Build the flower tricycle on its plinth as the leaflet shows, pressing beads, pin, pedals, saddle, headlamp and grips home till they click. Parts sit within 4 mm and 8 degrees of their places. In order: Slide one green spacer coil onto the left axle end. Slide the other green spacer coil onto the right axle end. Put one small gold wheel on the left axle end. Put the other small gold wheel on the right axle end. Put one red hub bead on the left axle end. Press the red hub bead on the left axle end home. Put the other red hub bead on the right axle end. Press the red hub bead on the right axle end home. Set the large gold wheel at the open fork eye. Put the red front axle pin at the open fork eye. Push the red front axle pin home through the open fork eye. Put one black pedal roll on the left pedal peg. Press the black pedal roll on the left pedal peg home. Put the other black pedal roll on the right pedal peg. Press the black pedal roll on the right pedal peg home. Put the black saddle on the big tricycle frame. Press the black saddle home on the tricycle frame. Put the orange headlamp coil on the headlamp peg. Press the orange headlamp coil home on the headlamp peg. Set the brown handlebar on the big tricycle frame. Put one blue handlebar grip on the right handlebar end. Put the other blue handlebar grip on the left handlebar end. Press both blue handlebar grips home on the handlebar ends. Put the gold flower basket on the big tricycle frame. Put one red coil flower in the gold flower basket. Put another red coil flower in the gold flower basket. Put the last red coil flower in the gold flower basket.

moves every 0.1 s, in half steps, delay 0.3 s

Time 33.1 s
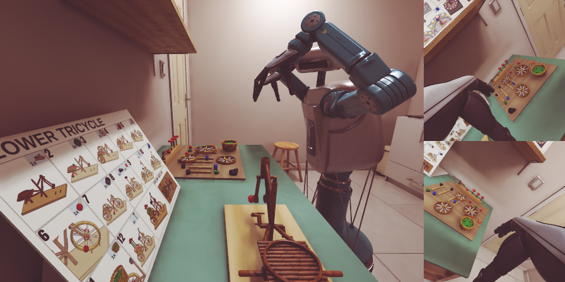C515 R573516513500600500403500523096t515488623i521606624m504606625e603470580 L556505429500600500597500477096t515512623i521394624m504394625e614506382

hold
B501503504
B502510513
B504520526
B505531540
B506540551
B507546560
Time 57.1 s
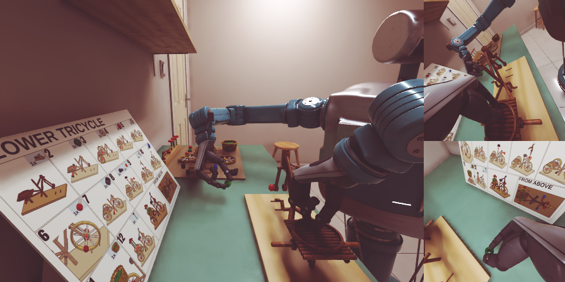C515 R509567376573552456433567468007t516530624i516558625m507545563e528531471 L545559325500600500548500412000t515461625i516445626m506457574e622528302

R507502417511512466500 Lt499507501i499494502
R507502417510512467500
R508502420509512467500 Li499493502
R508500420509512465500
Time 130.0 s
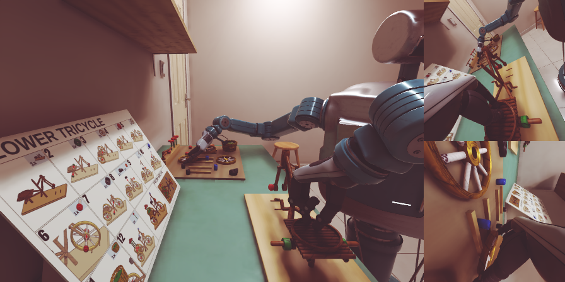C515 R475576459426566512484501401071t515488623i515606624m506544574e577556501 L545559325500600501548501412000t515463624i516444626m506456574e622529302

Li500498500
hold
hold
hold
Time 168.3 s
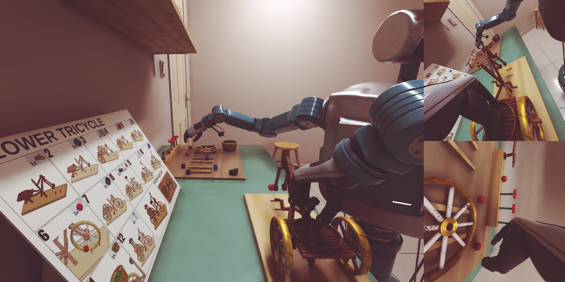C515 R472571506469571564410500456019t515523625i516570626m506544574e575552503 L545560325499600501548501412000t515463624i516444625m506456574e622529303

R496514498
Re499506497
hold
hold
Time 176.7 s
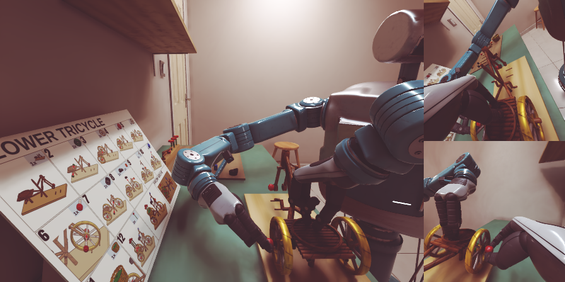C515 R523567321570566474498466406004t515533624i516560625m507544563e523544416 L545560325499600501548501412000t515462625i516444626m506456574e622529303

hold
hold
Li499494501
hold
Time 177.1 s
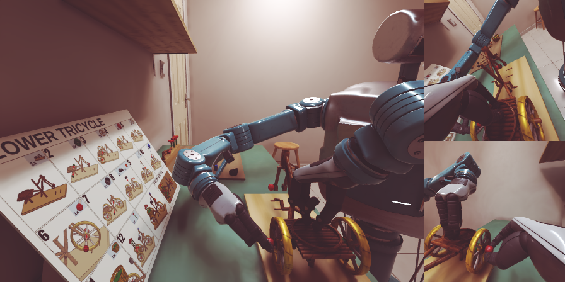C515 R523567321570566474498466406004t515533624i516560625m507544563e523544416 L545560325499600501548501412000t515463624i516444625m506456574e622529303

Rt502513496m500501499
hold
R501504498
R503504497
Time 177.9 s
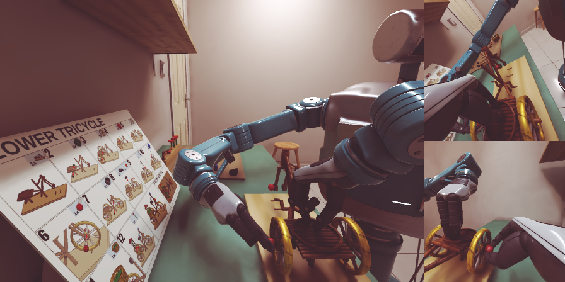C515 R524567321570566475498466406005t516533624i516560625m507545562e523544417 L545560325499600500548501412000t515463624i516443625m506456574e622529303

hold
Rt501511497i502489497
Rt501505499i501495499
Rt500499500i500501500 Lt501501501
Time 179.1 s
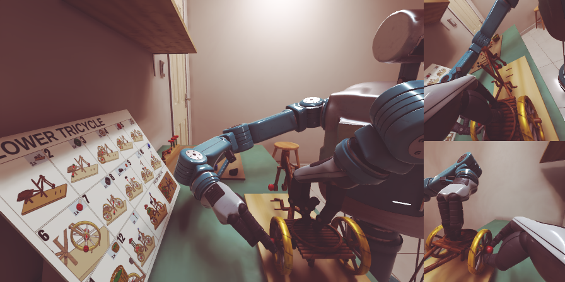C515 R524567321570566474498466406011t515529625i515564626m507545562e523544417 L545560325499600500548501412000t515462624i516444626m506456574e622529303

R492504498
R485504500
R480502500m500500502
R480502500m500500502
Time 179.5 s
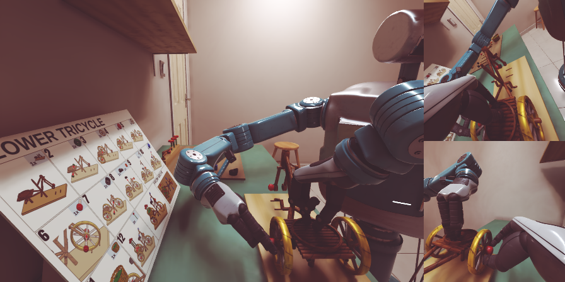C515 R524567321570566474498466406013t515528625i515567626m507544567e523544417 L545560325499600500548501412000t515462625i516444626m506456574e622529303

R485502500 Li499494501
Rm499500502
Rm499500502
hold
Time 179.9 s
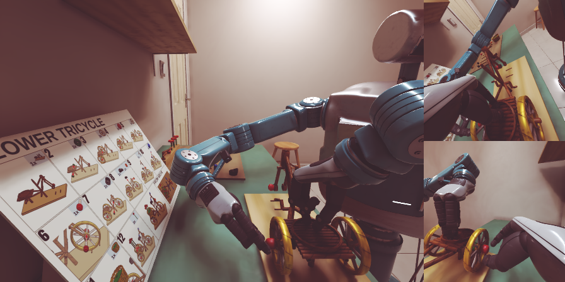C515 R520567321570566474498466406013t515527625i515567626m507543572e523544415 L545560325499600500548501412000t515462625i516444626m506456574e622529303

hold
hold
Rt500506500i501493500 Lt501503501
hold
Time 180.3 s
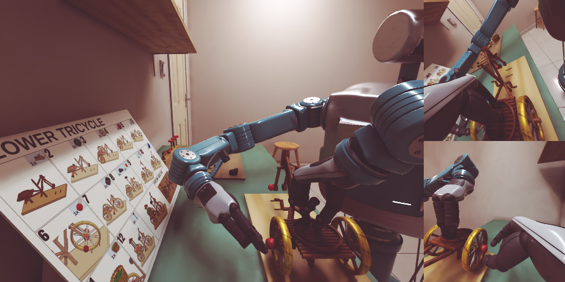C515 R520567321570566474498466406012t515527625i515567626m506543573e524544415 L545560325499600500548501412000t515462624i516443625m506456574e622529303

Ri501493500 Li499495502
Rt500505500i501493500
Rt500505500i501493500
Rt500505500i501493500 Li499495501
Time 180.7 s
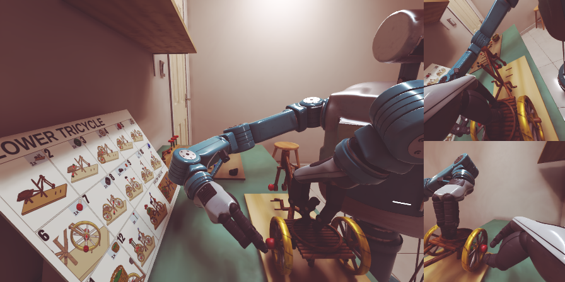C515 R520567321570566474498466406005t515532625i516561626m506543574e523544415 L545560325499600500548501412000t515462624i516443625m506456574e622529303

Rt500505500i501494499 Li499494501
Rt499505500i500496499
Rt500505500 Lt501503500
R501504498t500505498i500495498m500500499
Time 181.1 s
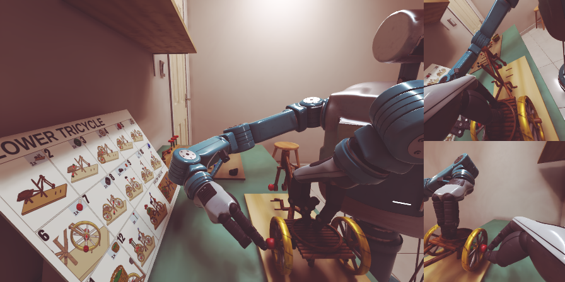C515 R520567321570566474498466406000t516537625i517554626m506543574e523544415 L545560325499600500548501412000t515463625i516444626m506456574e622529303

R503504497501502498500m501500498 L496534498
R507504499499504497500i500496499m501500497
R509504500499506497500t500504499i500501500m500500499 L495532498
R515504500500506496500t500505499i500499500 L493532497
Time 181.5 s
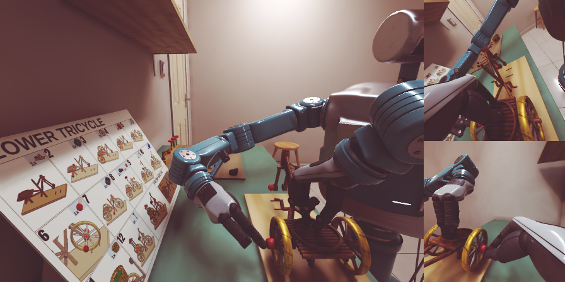C515 R521567321570566474498466406000t515539625i517550625m506543573e523544415 L545560325499600501548501412000t515463624i516444625m506456574e622529303

R519504498t500505499 L491532496i499493502e499504502
R519504498501500498500t501510497i502490496m500500499 Lt500500501
Ri502489496 Li499492502
R518506495t501508498 Lt497498500i498492502
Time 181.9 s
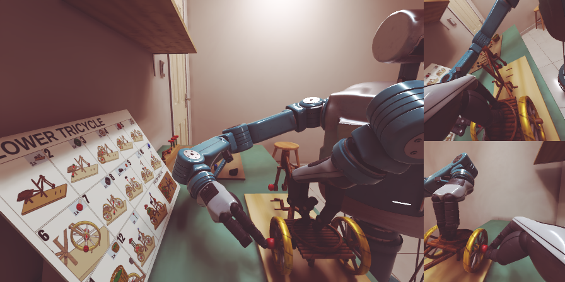C515 R521567322570565470492466406000t515540625i517551626m506543572e523545420 L544560325500600500548500412000t517465624i516445625m506456574e621527304

Li498492502
Lt496498500
Lt495498500
R517506497 Li498491502
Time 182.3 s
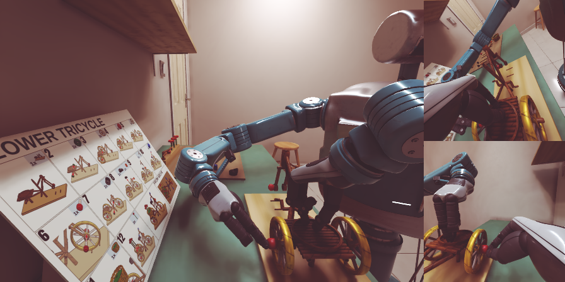C515 R521567322569565469490466407000t514542624i516552626m506543571e522545421 L544560325500600500548500412000t518465625i517444625m506456574e621527304

R511506496500492500500t501503499i501494498 Lt494497499
R504504495500490500500t501493500i500505500m500500502 L495534498
R498504495502490501500t501487500i498515501m500500503 Lt493497499e503510497
R493504497502490501500t501487500i499515500m500500503 L497534497
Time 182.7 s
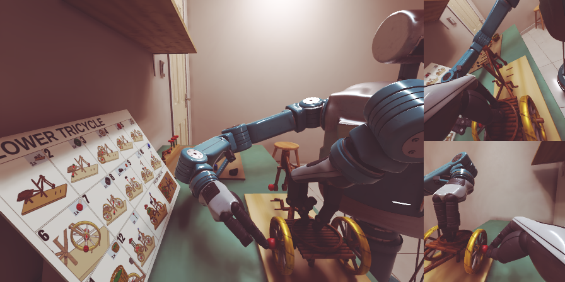C515 R521567322569565469490466407000t514542624i516552626m506543571e522545421 L544560325500600500548500412000t518464625i516444626m506456574e621527304

R492504498i499514499 L499534497t493497499
R492504498i500505499 Lt495499499i498491501
Ri500501500
R496502498
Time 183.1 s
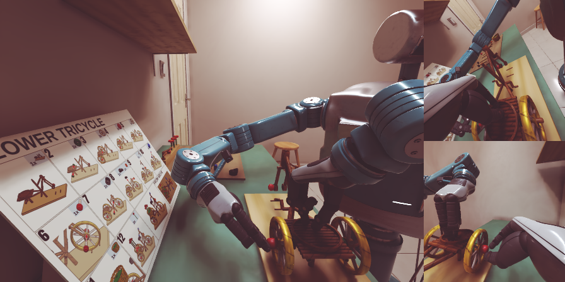C515 R521567321571566474497466406007t515531625i515563626m506543573e523545416 L544560325500600500549500413000t515462624i516444626m506456574e621526303

R496502498 Lt497501500
Lt498501500
R503504497 L496532498t498502500
R510504498 L495532498i498492503
R514504498 L492532498t499502501
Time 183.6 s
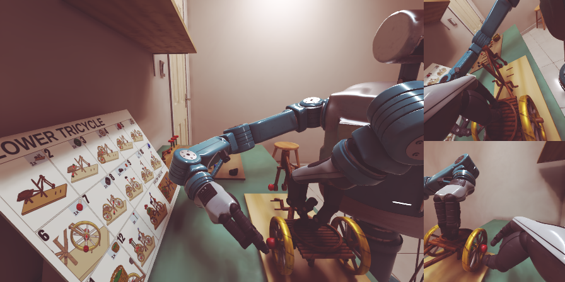C515 R520567321571566474497466406013t515527625i516567626m506543574e523544415 L544560325499600501549501413000t513461624i516443625m506456574e622526303

R516502499 L490532498t499502501e496502505
R510504498 Lt500501501
hold
Li498489503
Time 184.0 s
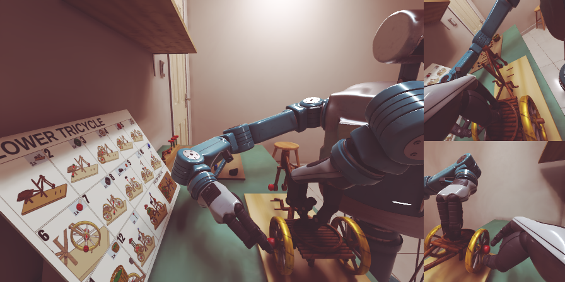C515 R523567321571566474497466406013t515527625i516567626m506543574e523545417 L544560325499600501548501412000t513463624i516446625m506456574e621525304

Li498488502
Lt500501501
hold
Li498485501
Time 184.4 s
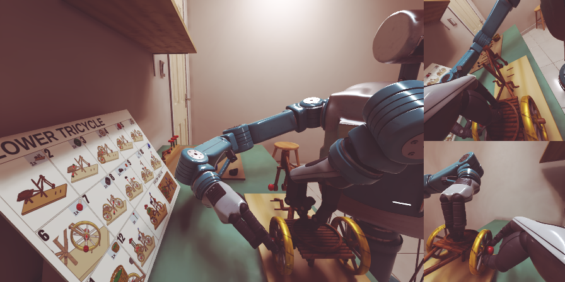C515 R524567321571566474497466406013t515527625i516567626m506543574e523545418 L543560325500600501548501412000t514463624i516446626m506456574e621525304

Li497485501
Lt499503500i497485500
R495504498 Li497485499
Li498485498
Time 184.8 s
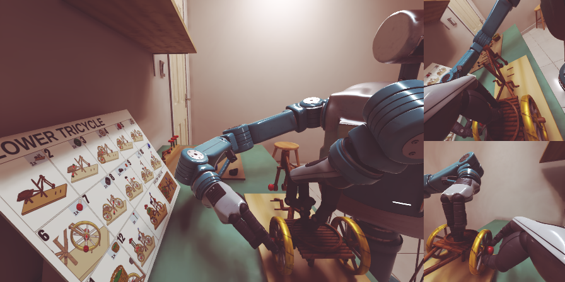C515 R524567321571566474497466406013t515527625i516567626m506543574e523545418 L543560325500600500548500413000t515461625i516445626m506456574e621525304

Li498486500
hold
Rt500506500i500494500 Lt498506502
Lt498507502i498491503
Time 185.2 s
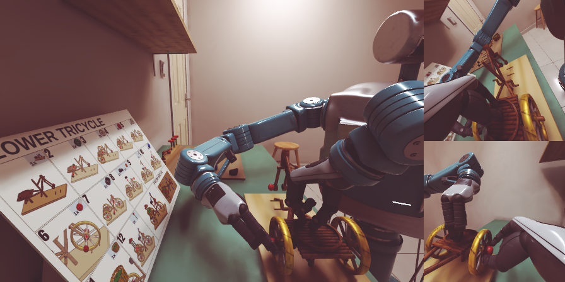C515 R524567321571566474497466406013t515527625i516567626m506543574e523545417 L543560324500600500549500413000t516459623i516439623m506456574e621525304

Ri500494500 Li498492504
Rt500500499i501494500 Lt497508503i498493504
Ri501494500
Rt500508498i501493498 Lt497507502i498491503
Rt501516496i502487495m500500497
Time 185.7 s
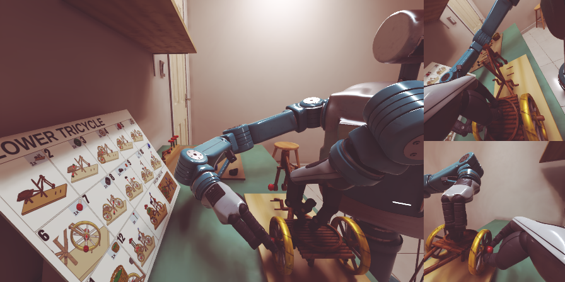C515 R524567321571566474497466406007t515531625i516562626m506543574e523545417 L543560324500600500549500413000t516460623i516441624m506456574e621524304

R498504499t502522493i503481492 Li498491503
Rm500500497 Lt496507502
R496504498t502520493i503481492m500500497
R494502499m500500497
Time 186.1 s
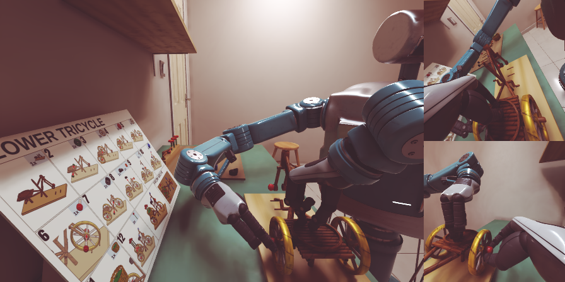C515 R524567321571566474497466406005t515532624i516560626m506543573e523545417 L543560325499600500549500413000t516462624i516443625m506456574e621524304

R492502498m500500497 Lt496506501
R492502498
Rm500500497 Lt495506501i498488502
hold
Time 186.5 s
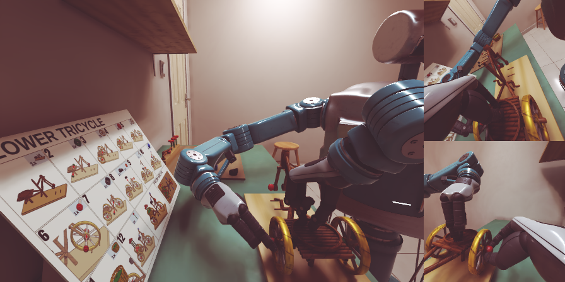C515 R524567321571566474497466406004t515533624i517560626m506543569e523545417 L543560325499600500549501413000t516462625i516445626m506456574e621524304

hold
R492502498t502520493m500500497 Li498488502
Lt495507500
R492502498 Li498488501
Rm500501499
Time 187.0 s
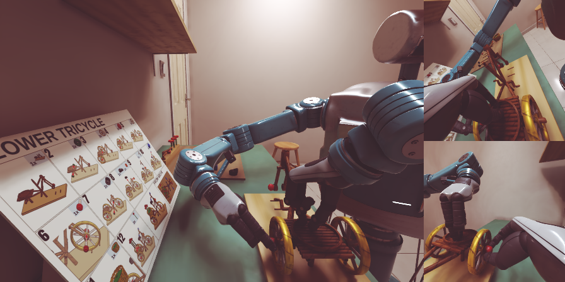C515 R524567321571566475498466406004t516533624i517559626m506544566e523545417 L543560325499600500549501413000t516462625i516444626m506456574e621525304

R491502500 Lt495506501
Lt495506502
Lt495506502i498489503
Lt495506502
R492502498
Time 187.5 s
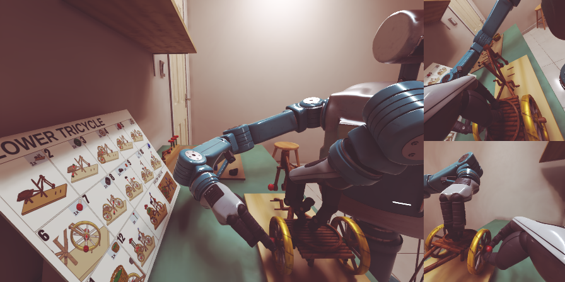C515 R523567321571566475498466406004t516533624i517559625m506545563e523545417 L543560325499600501549501413000t515462624i516443625m506456574e621525304

Rt501511497i500490497
Rt500501500i500500501
Rt500499500i500501500 Li498490503
Rt500499500i501501500
R495504498500500500500t500498499i500502499
R496504498t500497500i500503500
Rt499492500i499509500m500499504 Lt495505501
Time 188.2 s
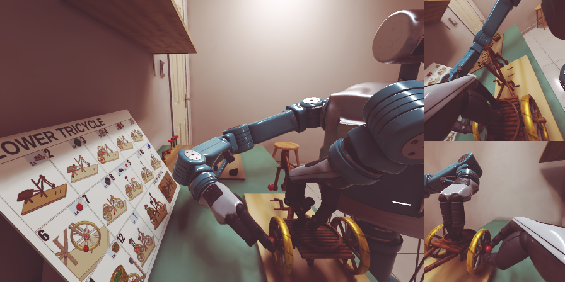C515 R523567321571566474497466406007t516531625i517561626m506545563e523545416 L543560325499600501549501413000t515463624i516444625m506456574e621525304

Rt499494500i499508500m500498507 Li498488502
Rm500498507
Ri499502500m500500506
Rm500501505 Lt496505501i498488502
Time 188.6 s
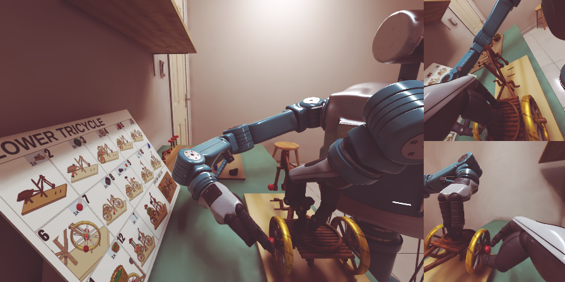C515 R523567321571566474497466406014t516526624i517566626m506544565e523545416 L543560325499600501549501413000t515463624i516445626m506456574e621525304

hold
R494502499
R489500499
R481496502m500500501
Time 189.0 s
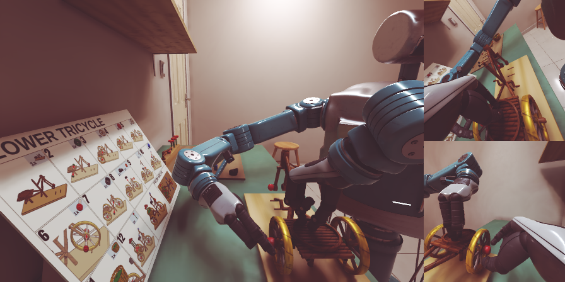C515 R523567321571566474497466406018t515524624i516570626m506543573e523545416 L543560325499600501549501413000t515462624i516444625m506456574e621525304

R468492507499500502500
R457486522498500505500e495478502
R451484539498500510500e490476522 Lt497505501
R449484563497500516500e485482548
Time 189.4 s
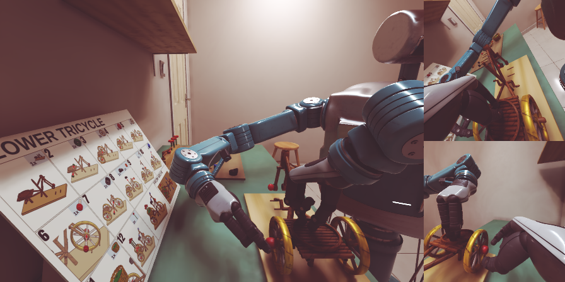C515 R520566322570566474497466406018t515523624i516570626m506543574e523544416 L543560325499600500549501413000t515462624i516443625m506456574e621525304

R450486581494500522500e483486571
R451488592495500524500e485486586
R454488596495500526500e491484588
R454490596496500527500
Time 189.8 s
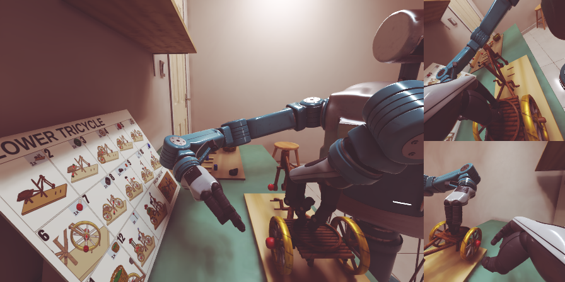C515 R509562335562573472502463407018t515523624i516570626m506543574e520540425 L543560325499600500549501413000t515462624i516443625m506456574e621524304

R453490597496500527500
R455492598496498527500
R455494598498498528500 Lt498506501
R457496599497500530500
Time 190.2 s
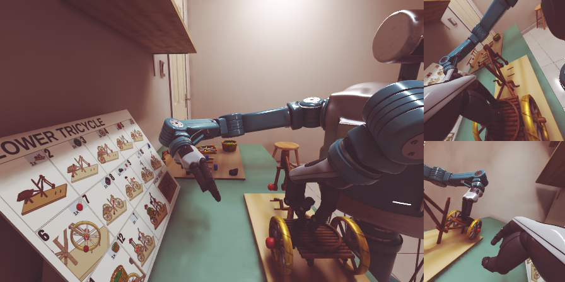C515 R501560353548582469508461408018t515523624i516570626m506543574e519537439 L543560325499600500549501413000t515462624i516443625m506456574e621524304

R459494600497500530500
R461494599498498528500e518476566
R463496600501498527500 Lt498505501
R465498601501498527500 Li498489503
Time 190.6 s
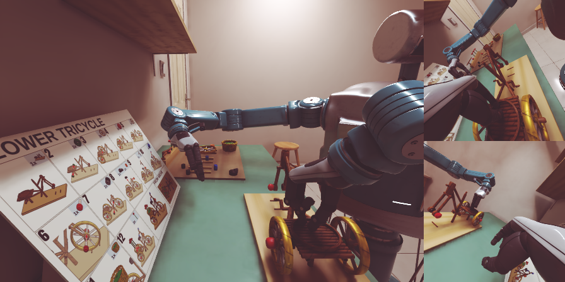C515 R490558377527590467518462409018t515523624i516570626m506543574e523533459 L543560325499600501549501413000t515463624i516444625m506456574e621525304

R469498602501500527500
R472500604501500527500
R474500605501498527500
R477502604502498525500 Li498487502
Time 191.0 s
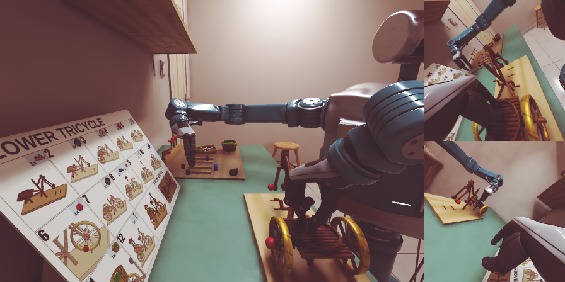C515 R483557396511594467525465410018t515523624i516570626m506543574e526530468 L543560325499600501549501413000t515463624i516444626m506456574e621525304

R479504605503498523500 Lt499503501
R480504605504500524500 Li498486502
R483506604504500524500
R485508605504498524500 Lt499503501
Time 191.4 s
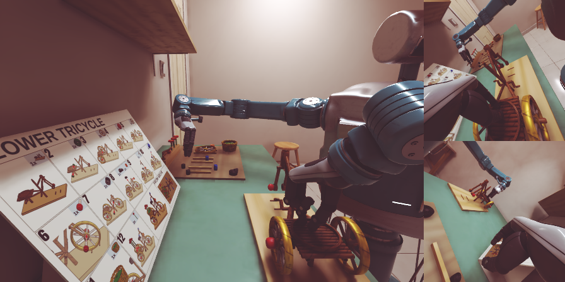C515 R478556418493594467532471410018t515523624i516570626m506543574e534525480 L543560325499600501549502413000t515464624i516445626m506456574e621525304

R485508605504498524500
R487510606506498525500
R487512606506498525500
R488518604506498525500
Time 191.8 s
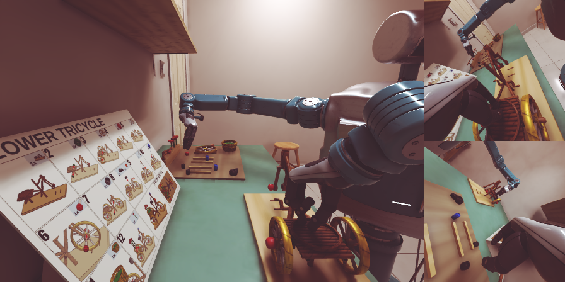C515 R475557441476592469537479410018t515523624i516570626m506543574e541520489 L543560325499600501549501413000t515463624i516443625m506456574e621525304

R488522602508498526500
R491528593509498524500
R493532574507498519500e511518509 Lt500503501
R493534549505498513500e502522505
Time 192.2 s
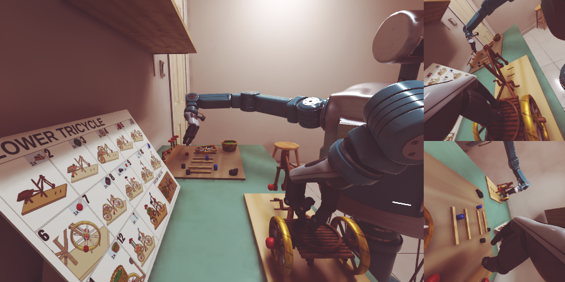C515 R472559464459587472541490409018t515523624i516570626m506543574e547517493 L543560325499600501549501413000t515462624i516443625m506456574e621525304

R495528526503498508500e501516503
R497520512e500508500
R497510503e498504499
hold
